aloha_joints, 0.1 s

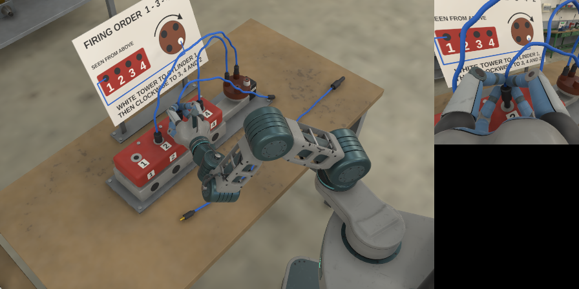R joints 43 -73 46 112 81 -7 -155, 670 -213 202, 64 -76 -10, -56 -37 -74, 20, tips 0 -15 153, 10 0 152, 0 24 157, -26 0 158. Torso joints 573. Base. Camera 274 655 1214, 19 -59 -78, -96 -28 -2
[0.758, -1.279, 0.800, 1.959, 1.415, -0.126, -2.700, 0.12, 0.000, -0.015, 0.153, 0.010, 0.000, 0.152, 0.000, 0.024, 0.157, -0.026, 0.000, 0.158, 0.573, 0.000, 0.000, 0.000]

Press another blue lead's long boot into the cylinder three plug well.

[0.758, -1.279, 0.800, 1.959, 1.414, -0.126, -2.701, 0.03, 0.000, 0.003, 0.142, -0.015, 0.000, 0.133, 0.000, -0.016, 0.130, 0.018, 0.000, 0.129, 0.573, 0.000, 0.000, 0.000]
